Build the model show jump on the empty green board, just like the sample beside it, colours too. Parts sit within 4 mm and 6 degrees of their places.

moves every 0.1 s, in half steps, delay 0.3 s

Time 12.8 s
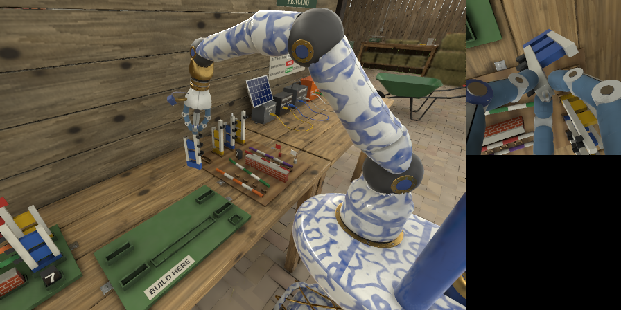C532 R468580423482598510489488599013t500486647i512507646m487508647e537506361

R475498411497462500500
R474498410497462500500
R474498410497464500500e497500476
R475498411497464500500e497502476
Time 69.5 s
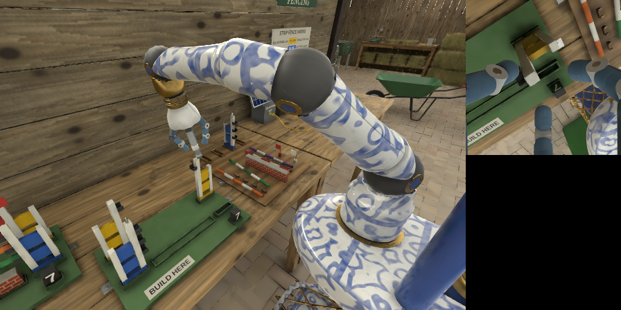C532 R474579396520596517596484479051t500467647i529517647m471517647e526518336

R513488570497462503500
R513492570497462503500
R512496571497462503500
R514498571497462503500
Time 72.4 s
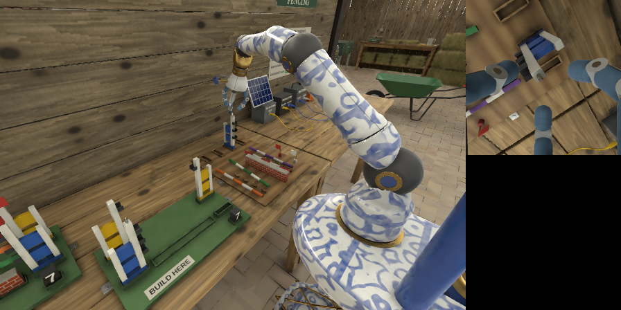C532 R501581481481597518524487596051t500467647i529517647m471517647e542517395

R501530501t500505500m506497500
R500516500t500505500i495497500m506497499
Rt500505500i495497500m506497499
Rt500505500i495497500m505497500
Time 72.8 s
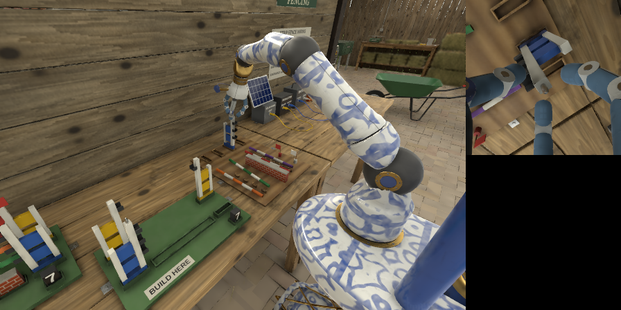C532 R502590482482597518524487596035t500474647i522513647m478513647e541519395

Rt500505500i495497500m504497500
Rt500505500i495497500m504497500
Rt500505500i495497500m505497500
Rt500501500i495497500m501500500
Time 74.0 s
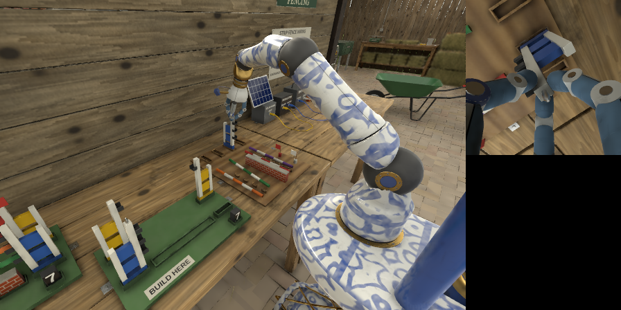C532 R502592482482597518524487596012t500485646i511506646m488508647e540519395

R500464497
R501456483499504499500
R497458462499508499500
R494466438499518499500
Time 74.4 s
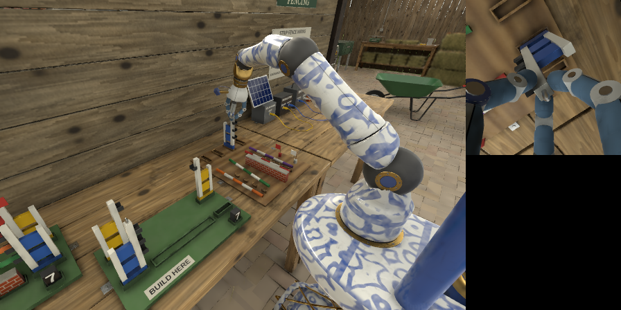C532 R501591482482597518524487596012t500485647i511506646m488508647e541519395

R493474419494530497500m504494497
R492482415494536497500m505493496
R493490419494538497500t500505498i496498498m506493496
R493494419494538497500t500506497i495497497
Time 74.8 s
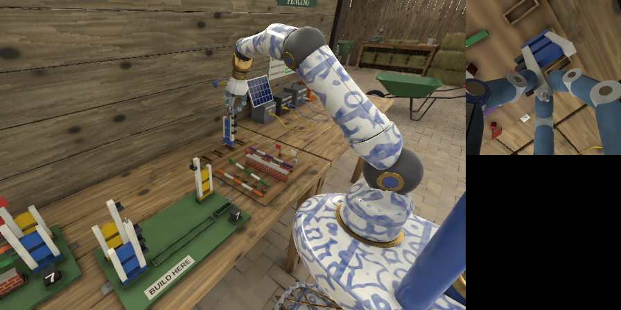C532 R501582474483597518531487594012t500485647i511506646m488508647e541513388

R493494419494538497500e494484435
R493496419496538496500
R492498420497538497500i496498498
R493498422497538497500
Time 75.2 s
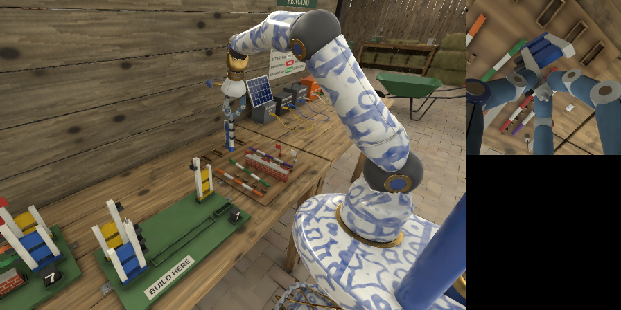C532 R499579456490598519556490582012t500485647i511506646m488507647e541506373

R494498421497538497500
R493500419500538497500
R492500418500538497500
R492500420500538497500
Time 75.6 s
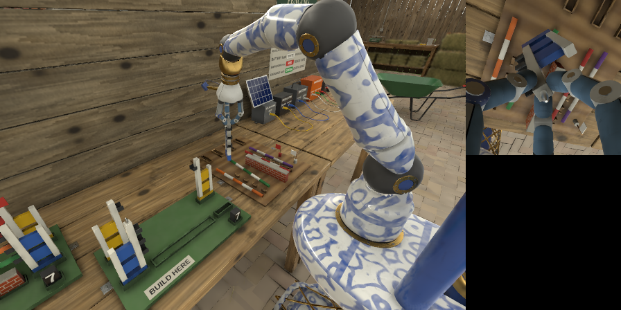C532 R497579439497598519577491563012t500485646i510506646m488507647e541503359

R492500420500538497500
R492502420500538497500e496510443
R490500419501538499500i497498499m507493496
R489500420503538497500
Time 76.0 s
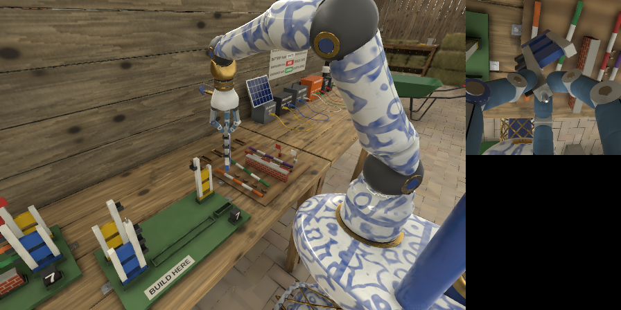C532 R496579421503598519592489538012t500485646i510506646m488507647e542502346

R489500420503538497500
R487502422504538499500
R487502419506538497500
R486504417504532496500
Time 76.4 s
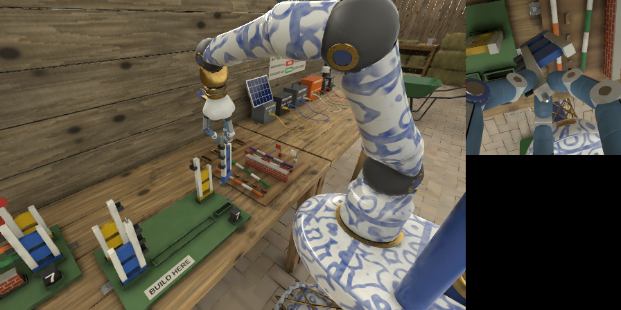C532 R493579404510598519599488510012t500485646i511506646m488507647e542504334

R485510419503526497500
R489518442501516499500
R494524470500506500500
R498516489
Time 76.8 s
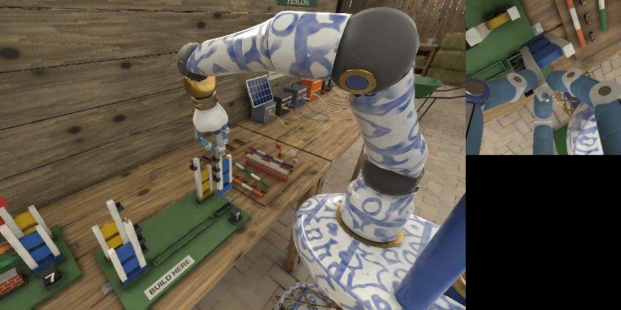C532 R491579388516597519598487485012t500485646i511506646m488507647e542508322

hold
hold
hold
R504508502499500501500
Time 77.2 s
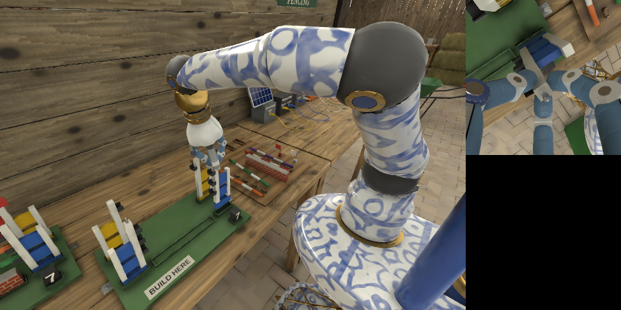C532 R488583377519596519596486475012t500485646i511506646m488507647e541511317

R508516500499498501500
R507512499
hold
R500500500501500501500
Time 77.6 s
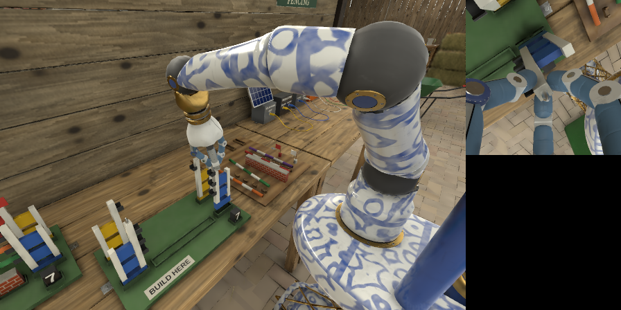C532 R488583377519596519596486475012t500485646i511506646m488507647e541511317

hold
hold
hold
hold
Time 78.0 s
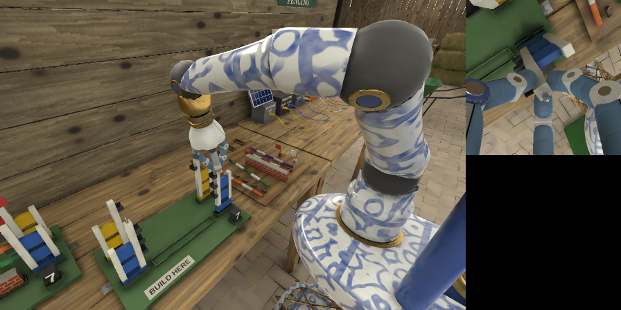C532 R489586377518597519596487476012t500485646i511506646m488507647e542510317

R499502499
R499504499
R500506500
R501508499
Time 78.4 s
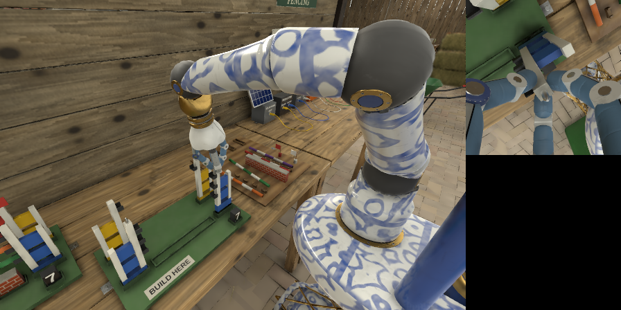C532 R490586377517597519596487476012t500485646i511506646m488507647e542510317

R500508500
R500508500
R501508501
R501510501
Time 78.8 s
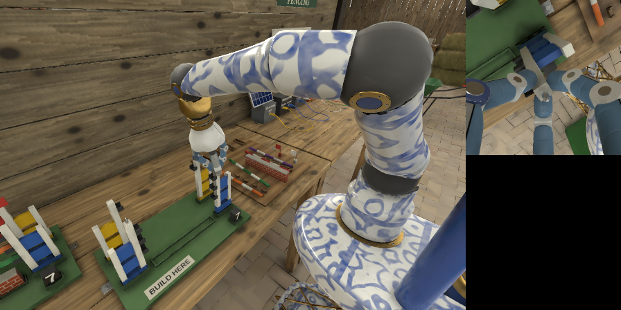C532 R489587377517597519596487476012t500485646i511506646m488507647e542511316

R501510501
R500508500
R500508500
hold
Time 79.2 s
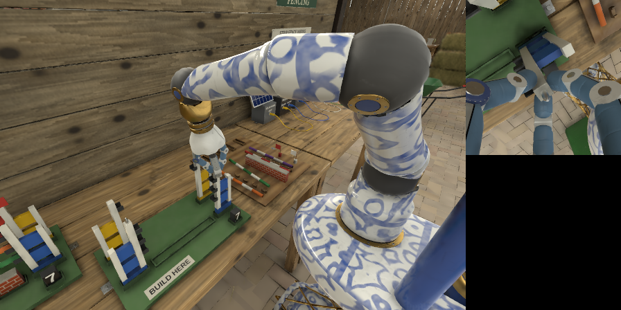C532 R489589377517597519596487476012t500485646i511506646m488507647e541512316

hold
Rt499506498i498498499
hold
Rt500504498i498499499m505495497
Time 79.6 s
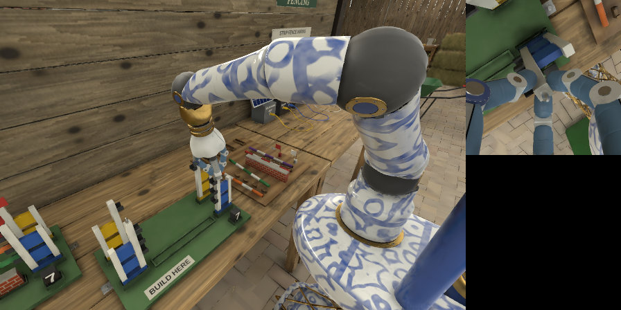C532 R489591377517597519596487476012t500485646i511506646m488507647e541512316

Rt500502499i499500499m502498499
Rt500499500i500501500m499500500
Rt500499500i501501500m499501500
Rt500498500i502501500m498501500
Rt500498500i503501500m498501500
Rt500494500i507504500m494503500
Rt500489500i511506500m490505500
Rt500485500i514509500m487507500
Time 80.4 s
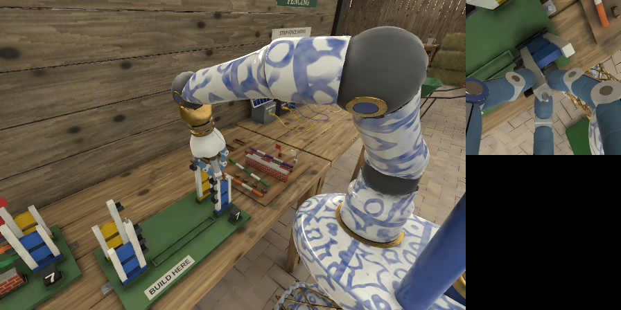C532 R489591377517597519596487476015t500483647i512507646m486508647e541512316

Rt500490500i511507500
hold
hold
R500498500
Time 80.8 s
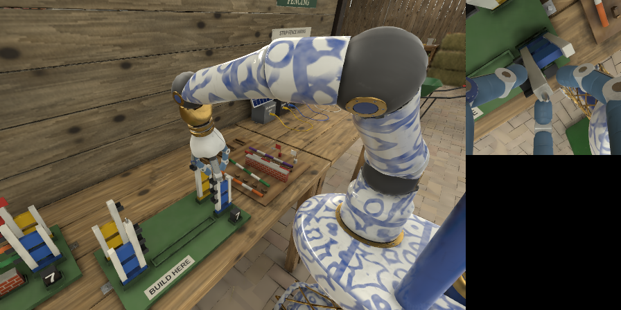C532 R489591377517597519596487476036t500472647i521512646m478513647e541512316

R500482500i501500500
R501462501
R505452506
R511454515499496499500
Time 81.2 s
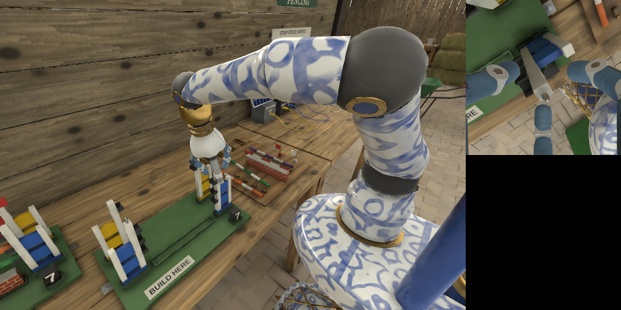C532 R489591377517597519596487476049t500467647i528516646m472516647e541512316

R527466538496488498500
R546482564492480500500
R554502576489472500500
R554516576489466500500
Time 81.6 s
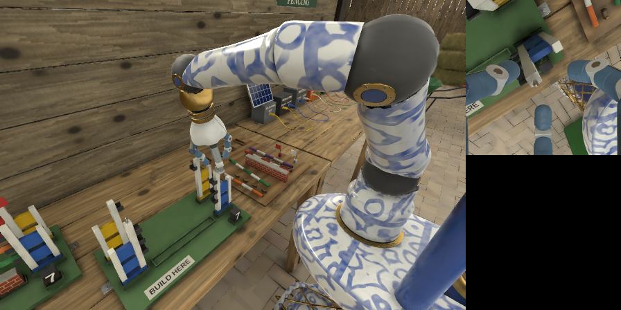C532 R490582378517597519597487478049t500467647i529516646m472516647e544509318

R551526573490464501500
R551532573490464501500
R550536571490464501500
R548538570493466501500
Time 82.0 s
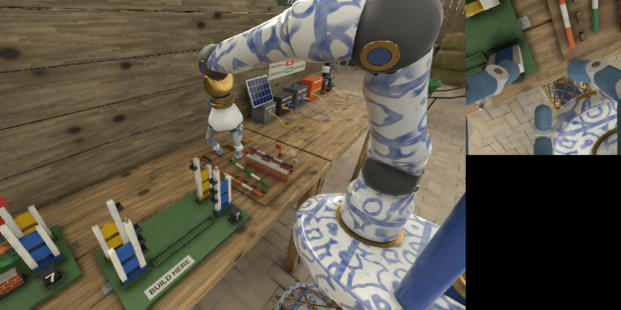C532 R501582393514598514599486498049t500467647i529516646m472516647e549501329

R550540568491464503500
R550540566491464503500
R550540568491464503500
R551542567493464504500
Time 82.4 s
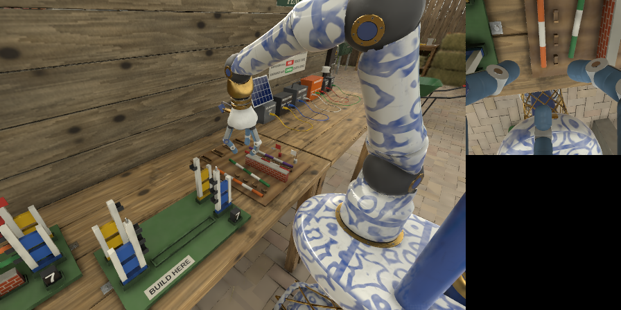C532 R513590408510599510596488526049t500467647i529516646m472516647e551497341

R551544567493464504500
R553542566494464505500
R553546563494468505500
R552548556494472505500
